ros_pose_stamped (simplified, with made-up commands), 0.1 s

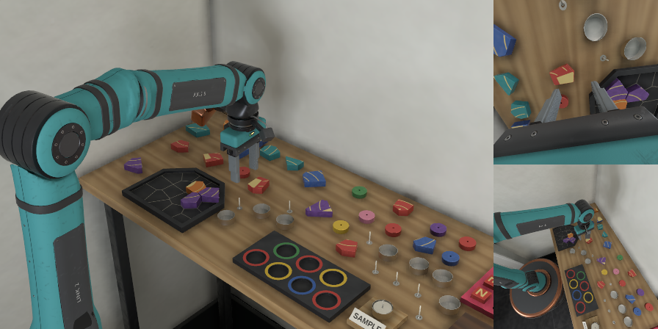R 625 74 54, 0 1 -100, -100 -7 0, 58. Camera -423 -929 992, 61 58 -54, 67 -74 -3
pose: {position: {x: 0.6249, y: 0.0742, z: 0.0539}, orientation: {x: -0.731, y: 0.682, z: 0.004, w: 0.001}}
gripper: {position: 0.0578}

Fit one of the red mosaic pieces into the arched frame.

pose: {position: {x: 0.6480, y: 0.0533, z: 0.0525}, orientation: {x: -0.749, y: 0.663, z: -0.001, w: 0.002}}
